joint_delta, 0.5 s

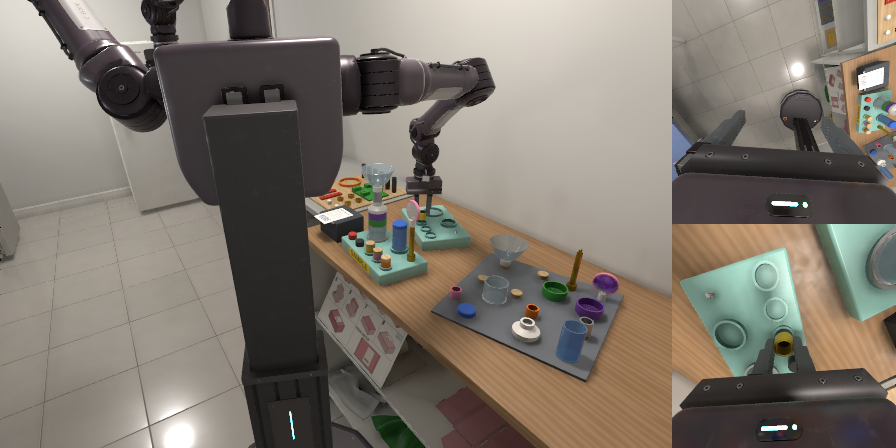R joints 82 63 -117 75 -56 5 -66, 462 -466 84, 0 0 -100, 17 98 0, 26. L joints -29 146 44 94 -84 46 133, 483 251 507, 0 0 -100, 0 -100 0, 110. Torso joints 896. Base. Camera -729 -56 662, 89 -9 -44, -12 -99 -5

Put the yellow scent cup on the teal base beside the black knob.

R474482499474524506498474 B500500500
